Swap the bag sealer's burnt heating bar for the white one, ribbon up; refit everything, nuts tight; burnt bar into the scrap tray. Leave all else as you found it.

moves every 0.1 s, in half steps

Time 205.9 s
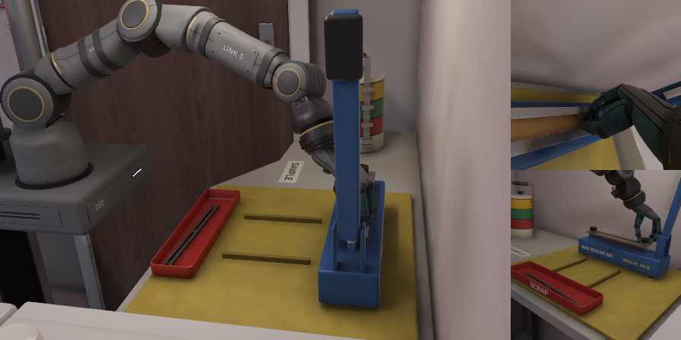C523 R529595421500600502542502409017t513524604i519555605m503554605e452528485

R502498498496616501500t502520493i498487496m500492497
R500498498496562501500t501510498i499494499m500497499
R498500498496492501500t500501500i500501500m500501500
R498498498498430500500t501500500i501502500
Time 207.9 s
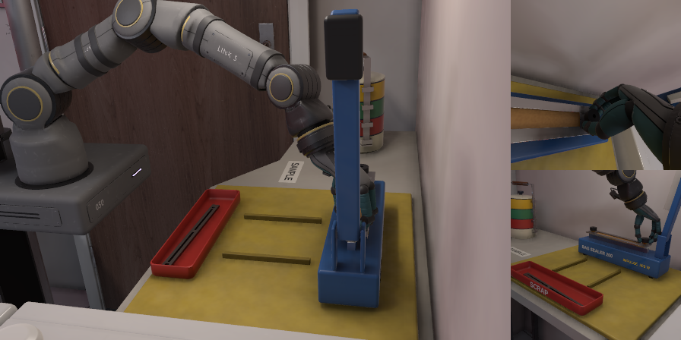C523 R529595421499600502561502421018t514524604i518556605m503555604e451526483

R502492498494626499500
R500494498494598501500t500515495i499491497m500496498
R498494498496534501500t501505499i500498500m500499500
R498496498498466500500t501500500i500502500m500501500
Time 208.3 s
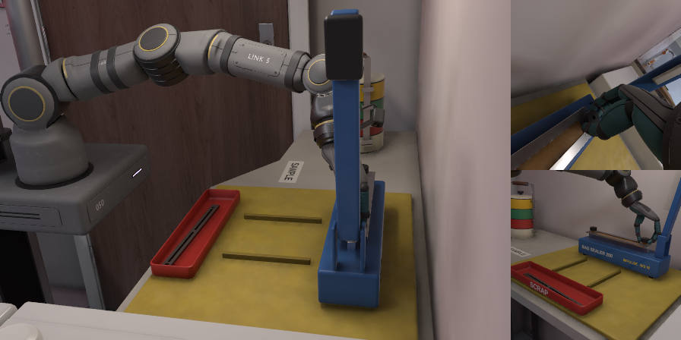C523 R530595420500600500509500400020t513522604i518555605m503554605e457541485

R496496499500410500500t502500500i500503500m500502500
R496500499500380500500t501500500i500503500m500503500
R496502501500364500500t500499499i500503500m500503500
R498502502500358500500t500498499i500503500m500503500
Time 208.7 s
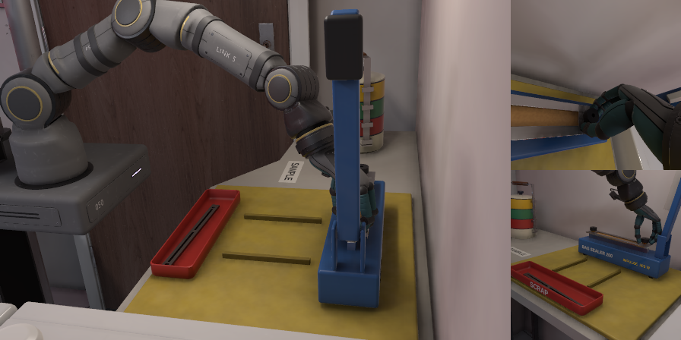C523 R529596420499600501570502428025t514521604i518559605m503557605e450526483

R503496504500356498500
R504490501499358496500t498501500i500502500m500499500
R504488499499362496500t498501500m501500500
R503488495501376496500t499508499i499496500m501498500
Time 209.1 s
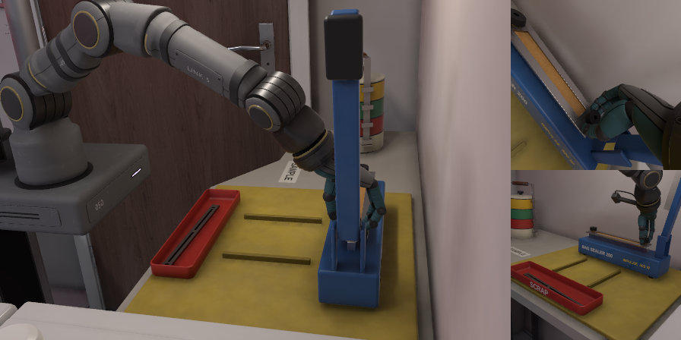C523 R529595421498600499600502501026t513520604i518561605m503558605e441524461

R501492496501438496500t501515497i499490499m500496499
R499498496502516498500t500498501i500498501m500497501
R498498500502584498500t499498501i500500501m500500501e502436564
R498500500500622500500t499507498i500497499m500499499
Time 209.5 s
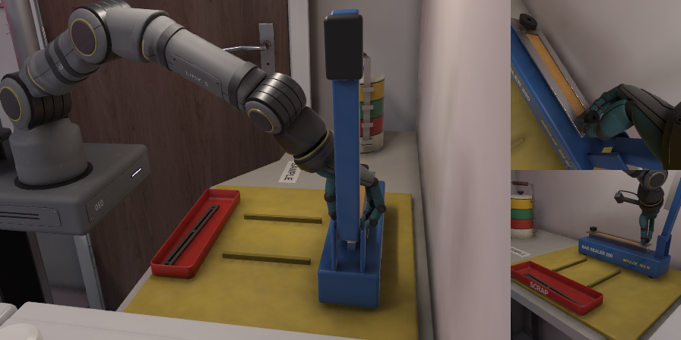C523 R529595421499600500600501502023t513521605i518557605m504556605e441526458

R497500496500638500500t501517495i500491497m500496498
R497496494500642498500t502522492i500487495m500493497
R499492492498644498500t502518494
R499490494496642499500t501518494i499486496m500491497
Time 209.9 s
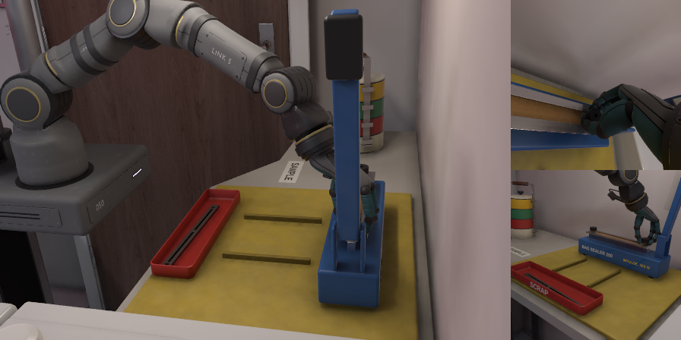C523 R529596421499600503563503422018t515526603i519556605m503556605e449524481

R501488494494634499500t499517494
R499488496494620499500t498518494
R497492496494592501500t499519493i498488496
R494494499496554501500t499518494i498490497m501494498
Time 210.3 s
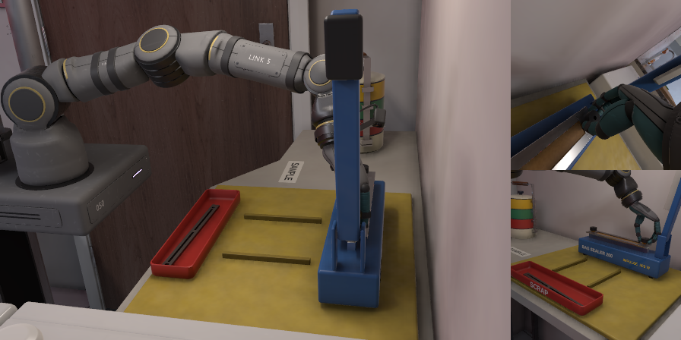C523 R530595421500600500502500400017t514524604i518553605m503555605e457542485

Rt500515495i499493498m501495498
R494494499t499513496i499495498m501496498
Rt499510497i499495498m500497499
Rt498508498i499496499
Rt499510497i499494498m500496498
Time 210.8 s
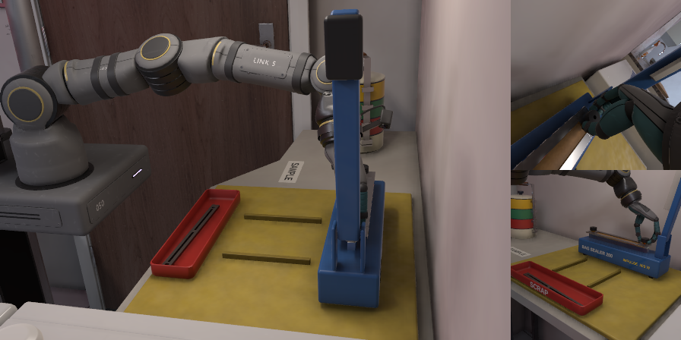C523 R530595421501600499497499400019t514524604i518556605m503556605e457545483

R495494497502496502500t499509497m501496498
R495494497502468502500t500503499i500498499m500499499
R495494497502436502500t500499500i500501500m500501500
R494496499500402500500i500502501m500502501
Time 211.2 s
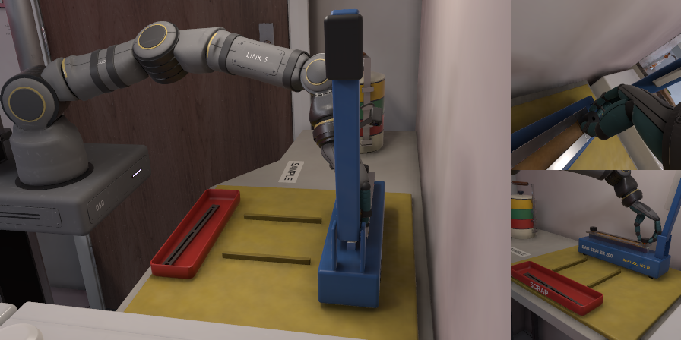C523 R530594420500600500518500402022t515521604i518555605m503556605e456540486

R494502499500378502500t499500500i500503501m500503501
R494506501500364502500t499499499i500503500m500504500
R496504501500358500500t499498500i500503500m500504500
R501498504500356498500
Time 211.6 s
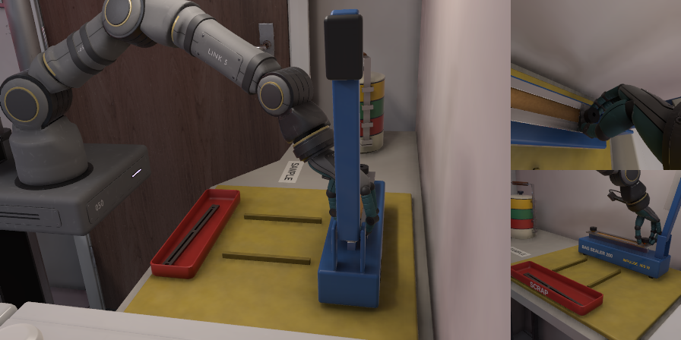C523 R528596420498600501581502442027t514520604i518559605m503560605e448523479

R505492503499354496500t498500500m500499500
R507490503501360496500t498504500m500495500
R504490497501370496500
R501490496501430496500t500508499i500494499m500498499
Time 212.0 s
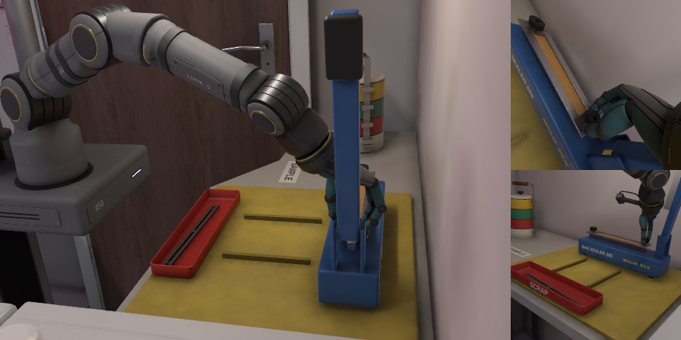C523 R529595421498600499599502516024t513521604i518560605m503556605e441527457

R499494496501508496500t503527490i499481494m500493497
R500496500502578498500t506542476i499470487m501487494e501438559
R500498500500618500500t506541475i499473487
R500498498500636500500t506540477m501487495
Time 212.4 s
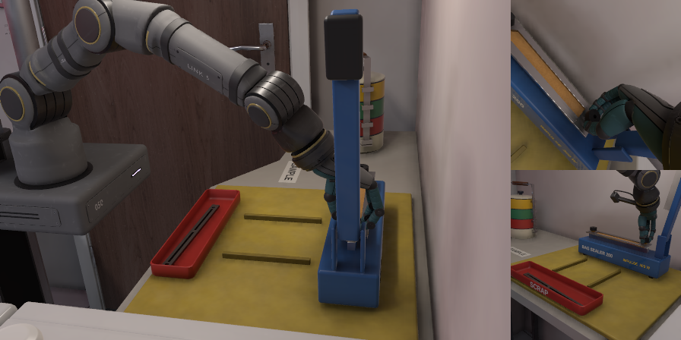C523 R529595421498600500597502475017t513526603i518555604m504555604e441523462

R499498496500642498500t505536480i499475489m500488495
R499496496498644498500t504532484i498478491m500490496
R499494496496642499500t503525489i499483494m500492497
R501492496494634499500t502518494i501487496m501495499
